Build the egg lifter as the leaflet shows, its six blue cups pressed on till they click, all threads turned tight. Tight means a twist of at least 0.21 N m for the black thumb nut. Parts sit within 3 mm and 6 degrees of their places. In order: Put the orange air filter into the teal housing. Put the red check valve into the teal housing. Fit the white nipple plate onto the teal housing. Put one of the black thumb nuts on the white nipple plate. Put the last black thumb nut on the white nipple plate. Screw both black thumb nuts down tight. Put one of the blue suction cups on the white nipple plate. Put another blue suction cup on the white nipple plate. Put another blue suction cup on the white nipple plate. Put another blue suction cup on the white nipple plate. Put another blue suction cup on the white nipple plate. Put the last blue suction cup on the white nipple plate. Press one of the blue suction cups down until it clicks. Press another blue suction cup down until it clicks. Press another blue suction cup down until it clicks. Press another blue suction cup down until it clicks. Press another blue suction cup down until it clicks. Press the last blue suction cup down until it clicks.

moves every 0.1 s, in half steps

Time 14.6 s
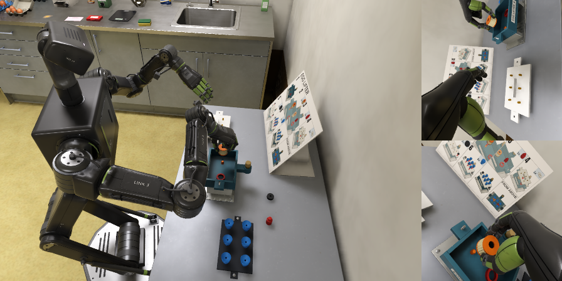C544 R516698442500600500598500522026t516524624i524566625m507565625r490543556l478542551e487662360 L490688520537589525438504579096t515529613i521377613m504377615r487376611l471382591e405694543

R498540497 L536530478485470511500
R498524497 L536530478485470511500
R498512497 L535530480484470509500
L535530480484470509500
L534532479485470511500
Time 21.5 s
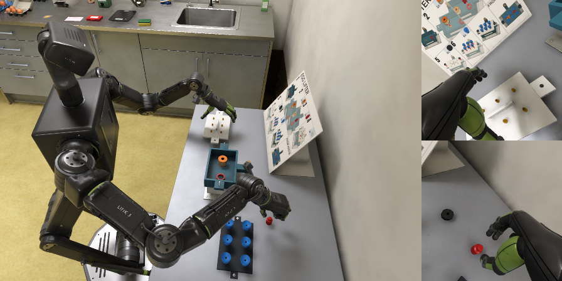C544 R557716382500600499599500514036t515521624i524572625m507573625r490540566l479539559e474667329 L512716508500600500401500513096t515529613i521377613m504377615r487376611l471382591e425706523

R497512502502502499500
R497528504
R497534504
R498534501t500503500i500495500m500495500e501508506
R497528499
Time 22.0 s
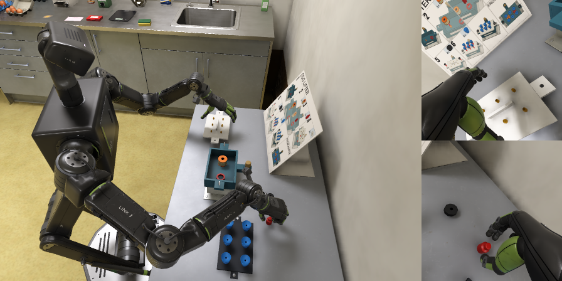C544 R557724382500600500599500514032t515523624i524569626m507570625r490540566l479539559e474669329 L512716508500600500401500513096t515529613i521377613m504377615r487376611l471382591e425706523

R497520499t500504500i500494500m500495500
R497514499t500503500i500494500m500495500
R498508501t500503500i500494500m500495500
R498504501t500503500i500494500m500495500
Rt500504500i500494500m500495500
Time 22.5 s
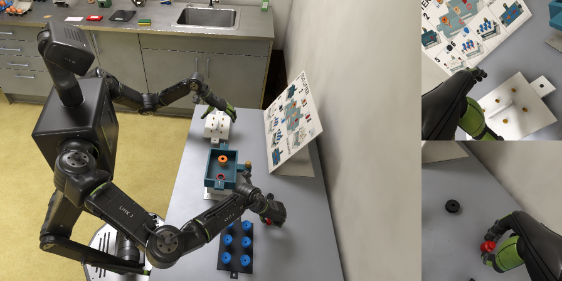C544 R557728382500600500599500513019t515527624i524560626m507562625r490540566l479539559e473671330 L512716508500600500401500513096t515529613i521377613m504377615r487376611l471382591e425706523

Rt500504500i500494500m500495500
Rt500499500i500499499m500495500
Rt500502500i500497499m500499500
Rt501511497i499494498m499497498r500500499l500500499
Rt502519495i498491498m499494497r500500497l501500497
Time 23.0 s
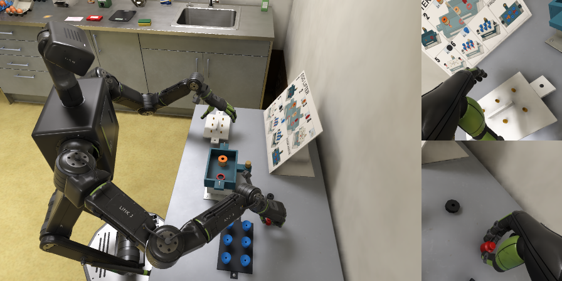C544 R557728382500600500599500513015t515528624i524558626m506559625r490540566l478539559e473671330 L512716508500600500401500513096t515529613i521377613m504377615r487376611l471382591e425706523

Rt501517495
R497496502i498491497m500493497r500500497l501501497
Rr500500497
Rt502515496r500500497l500500498
Rr500500497l500500498
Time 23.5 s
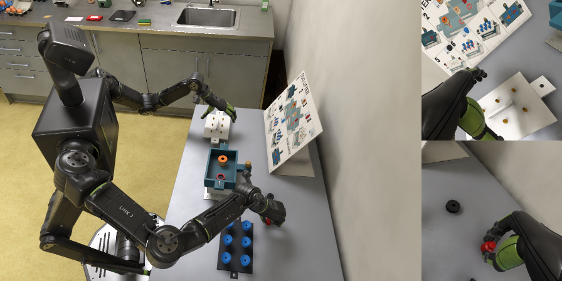C544 R557727382500600500599500513014t514529624i524557626m506559625r490540561l479540554e473671330 L512716508500600500401500513096t515529613i521377613m504377615r487376611l471382591e425706523

hold
Rr500501497l500501498
R495480503
R491452508500498500500
R478432519500494500500t503516496r500501498l500501499
R460426536500492500500
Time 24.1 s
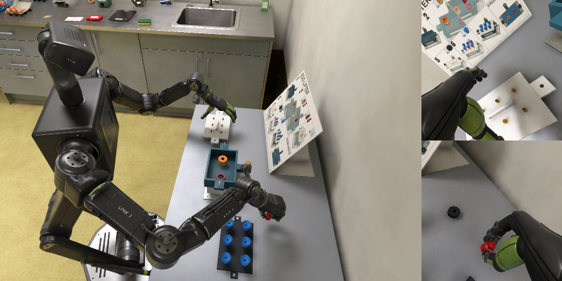C544 R556721384500600500599500515014t514529624i524557626m506559625r490541557l479541552e473668328 L512716508500600500401500513096t515529613i521377613m504377615r487376611l471382591e425706523

R447428548500490500500
R439436555500488500500t503517495i498490496r499502499
R436444558500490500500t503519494i498489496m499491496e509476504
R433450560501490502500t503521493i497488495e512478509
R429456562501488502500m500490495
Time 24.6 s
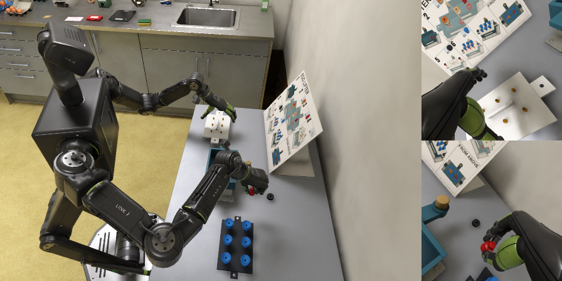C544 R539702400501600500597499525013t515530624i525557626m506559625r490543556l478542551e474662327 L512716508500600500401500513096t515529613i521377613m504377615r487376611l471382591e425706523

R429462565500488500500
R428472568498490501500t503521493
R426484569499490503500
R429500562501490502500
R441518551500492500500
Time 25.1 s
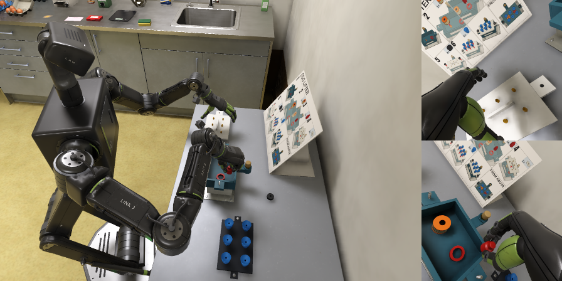C544 R519697418500600500594500535013t515529624i524557626m507559625r490543556l478542551e479662335 L512716508500600500401500513096t515529613i521377613m504377615r487376611l471382591e425706523

R459530534500494500500t503519494i498489496m499492496
R477528520500494500500t503516495i498491497m499494497
R489520509501496502500
R497508502
hold
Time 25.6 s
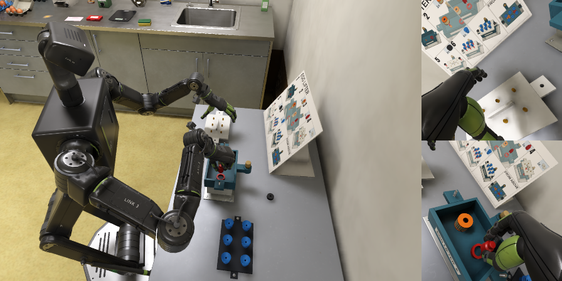C544 R513703423500600500592500539014t515530624i524558626m506559625r490543556l478542551e480666338 L512716508500600500401500513096t515529613i521377613m504377615r487376611l471382591e425706523

hold
hold
hold
R498498497
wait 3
R497510499501500497500t502515495
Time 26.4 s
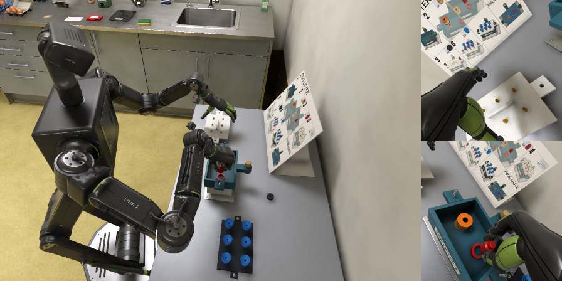C544 R513703423500600500592500539014t515530624i524558626m506559625r490543556l478542551e479666337 L512716508500600500401500513096t515529613i521377613m504377615r487376611l471382591e425706523

R496520497
R496524497e495506496
R497520499
R499516498
R499514498
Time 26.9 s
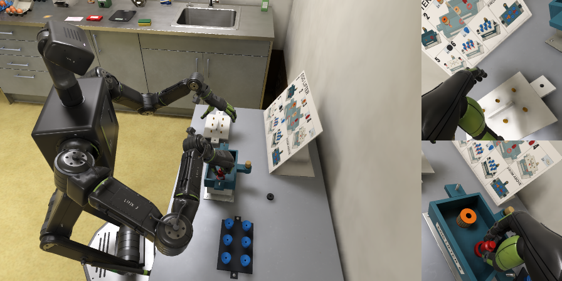C544 R513709423501600500592499538014t515529624i524558626m506559625r490543556l478542551e478668337 L512716508500600500401500513096t515529613i521377613m504377615r487376611l471382591e425706523

R497510499
R497510499
R497508499
R499508498
hold
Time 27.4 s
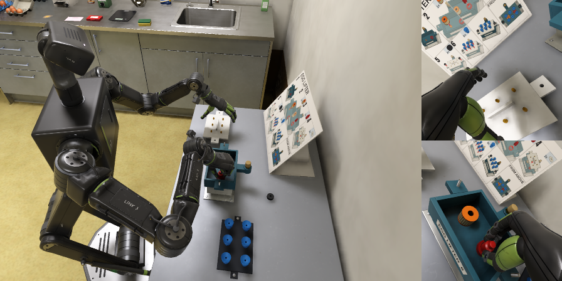C544 R513712423501600501592499538014t515530624i524558626m506559625r490543556l478542551e478670337 L512716508500600500401500513096t515529613i521377613m504377615r487376611l471382591e425706523

R497502499t501516496i498489496m500493497
Rt501518495i498488496m500492497
Rt502520494i497487495m500491496
Rt502516495i498490496m499493497
R497498499t501505499i499497499m500497499
R499498498t500499500i500501500m500501500
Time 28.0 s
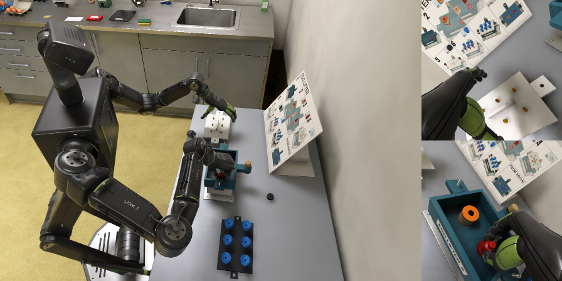C544 R513712423501600500592499538014t515529624i525558626m506559625r490543556l478542551e478670337 L512716508500600500401500513096t515529613i521377613m504377615r487376611l471382591e425706523

Rt500497500i500503500m500503500
Rt500495500i500505500m500505500
Rt500492500i499513499m500510500r500498504l500499502
Rt500496500i499510499m500507500r500499503l501498505
R497496499t501500500i499506500r500498507l500499503
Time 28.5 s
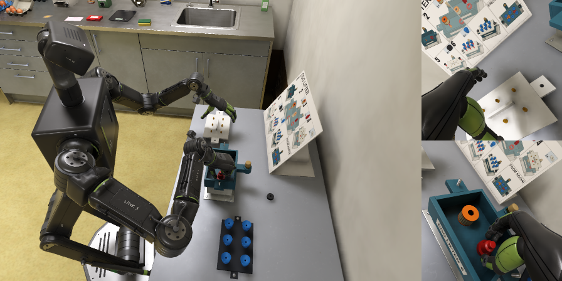C544 R513712423501600500592499538032t515522624i524569625m506569625r490542559l478540554e478670337 L512716508500600500401500513096t515529613i521377613m504377615r487376611l471382591e425706523

Rt500502500i500501500r500500504l500500502
Rt500502500i500499500r500500504l500500502
Rr500500502
R499488498r500500502
R499472498r500500502l501500502
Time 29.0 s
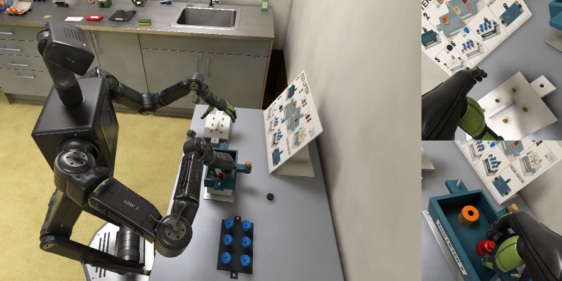C544 R513711423501600501592499538030t515524624i524570625m506569625r490541564l478540557e478670337 L512716508500600500401500513096t515529613i521377613m504377615r487376611l471382591e425706523

R496462497
R493458492r500499501
R488468486502500492500t500505500i500495500m500495500r500499501l500499501
R479486479507500480500
R479500479509500479500i500495500m500495500
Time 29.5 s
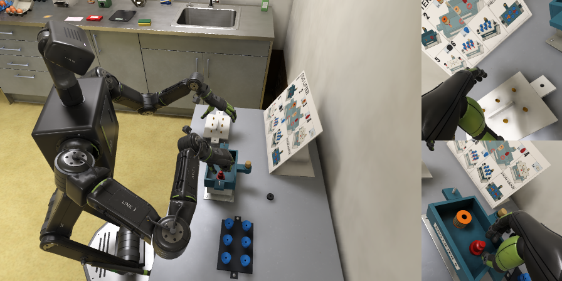C544 R511703420508600503592491538023t515528624i524566625m506566625r490540566l478539559e476667333 L512716508500600500401500513096t515529613i521377613m504377615r487376611l471382591e425706523

R489508488i500499500m500499500
R496512497t500505499i500498499m500497499r500500499
R498514501500500500500t500502500i500498500m500499500r501500500
R498512501t501505499i500497500m500497499r500500499
R498508497t501512497i499494499m500494498r500500497l501501498
